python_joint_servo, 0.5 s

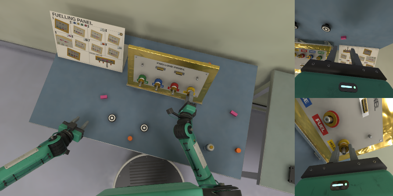R joints -9 10 -18 124 -42 -57 149, 542 -249 182, 90 -32 -31, 21 -30 93, 30. L joints 61 83 -101 131 17 -28 57, 455 315 160, 62 -35 -71, 50 87 1, 44. Torso joints 807. Base. Camera 239 -5 1324, 26 -2 -97, -8 -100 0
right.servo_j([-0.152, 0.175, -0.313, 2.163, -0.728, -1.000, 2.604])
right.gripper.move(0.030)
left.servo_j([1.062, 1.454, -1.758, 2.286, 0.301, -0.487, 0.988])
left.gripper.move(0.044)
torso.move(0.807)
base.move(0.000, 0.000, 0.000)

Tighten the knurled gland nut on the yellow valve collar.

right.servo_j([-0.154, 0.178, -0.314, 2.165, -0.720, -0.996, 2.604])
right.gripper.move(0.044)
left.servo_j([1.062, 1.455, -1.758, 2.287, 0.300, -0.487, 0.988])
